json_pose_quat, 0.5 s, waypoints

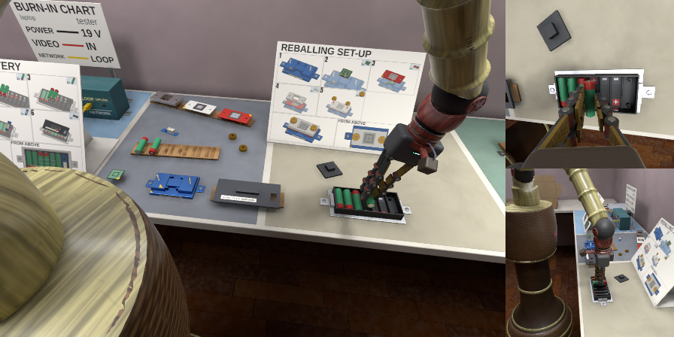R 567 -387 61, -7 23 -97, 28 -93 -24, 17. Base. Camera 19 -302 569, 67 28 -69, 41 -91 2
{"arm": {"position": [0.567, -0.387, 0.061], "rotation": [0.120, -0.982, -0.143, 0.018], "gripper": 0.017}, "base": [0.000, 0.000, 0.000]}

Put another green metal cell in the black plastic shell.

{"arm": {"position": [0.567, -0.387, 0.046], "rotation": [0.124, -0.982, -0.145, 0.010], "gripper": 0.000}}
